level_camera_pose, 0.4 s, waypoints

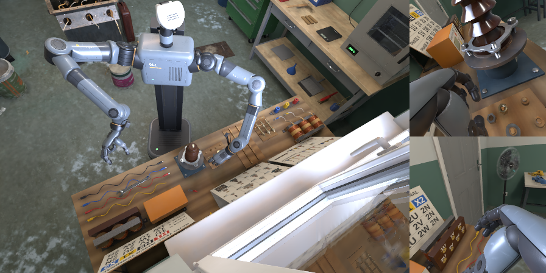R -294 1019 398, 36 76 -54, -84 1 -55, 72, tips 17 2 124, 28 91 125, 6 91 124, -13 40 66. L 226 1283 511, -10 99 11, 76 0 64, 12, tips 17 -26 108, 26 -67 109, 6 -44 74, -13 -40 66. Base. Camera 1344, 11 88 46, 99 -12 0
R426755350536576446416501445072t500500500i500500500m500500500r500500500 L557821378490599511576500564012t500500500i500500500m500500500r500500500 B500500500

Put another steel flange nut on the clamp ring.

L557828378490599511576500565013m500500499
